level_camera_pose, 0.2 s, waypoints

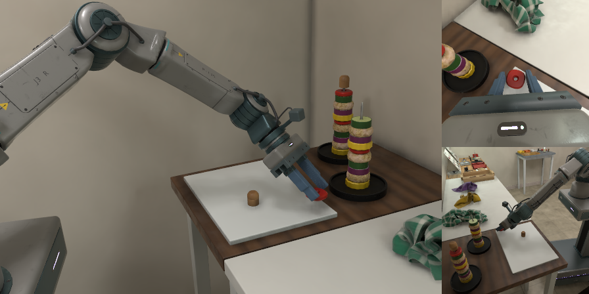R 177 436 839, 60 70 -38, -53 0 -85, 44. Camera 494, -2 36 93, 100 6 0
R544609460560570462447500415044

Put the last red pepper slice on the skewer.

R547591466567570477468499405043
